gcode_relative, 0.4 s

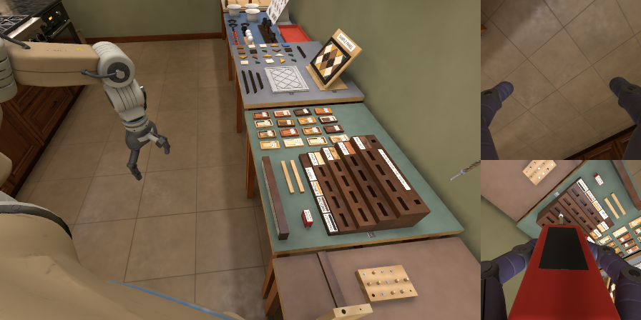R 449 -147 654, 25 0 -97, 10 99 3, 34, tips 0 -25 145, 0 26 146. L 344 509 300, 0 1 -100, -100 -2 0, 101, tips 0 59 146, 0 -59 147. Base. Camera 84 45 828, 57 34 -74, 52 -86 0

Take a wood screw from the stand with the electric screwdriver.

T1 G91 G1 X0.3 Y0.4 Z-0.1 A0.0 B0.0 C0.0 S20.0
T2 G91 G1 X0.2 Y0.3 Z-0.2 A0.0 B0.0 C0.0 S101.5
M100 (base) -17.2 -7.2 -10.9
